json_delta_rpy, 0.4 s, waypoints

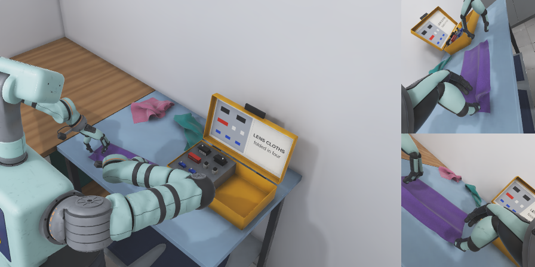R 429 24 852, 15 18 -97, 98 10 17, 39, tips 13 13 104, 18 65 105, 4 65 106. L 425 231 832, 0 0 -100, -71 71 0, 29, tips 13 -18 104, 18 -60 105, 3 -60 105. Base. Camera -219 -754 1910, 60 47 -65, 65 -76 6

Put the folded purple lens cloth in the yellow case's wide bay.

{"right": {"position": {"x": 13.1, "y": 27.7, "z": 19.4}, "rotation": {"roll": -3.9, "pitch": 4.5, "yaw": 25.3}, "thumb": {"thumb_x": 0.1, "thumb_y": -0.4, "thumb_z": 0.0}, "index": {"index_x": 0.0, "index_y": -0.4, "index_z": 0.0}, "middle": {"middle_x": 0.0, "middle_y": -0.4, "middle_z": 0.0}}, "left": {"position": {"x": 6.9, "y": 16.2, "z": 31.1}, "rotation": {"roll": -0.6, "pitch": 0.4, "yaw": 0.3}, "thumb": {"thumb_x": -0.4, "thumb_y": 0.8, "thumb_z": -0.2}, "index": {"index_x": 0.0, "index_y": 0.1, "index_z": 0.0}, "middle": {"middle_x": -0.3, "middle_y": -1.0, "middle_z": -0.1}}, "base": {"forward": 0.0, "left": 0.1, "turn_left": 0.0}}
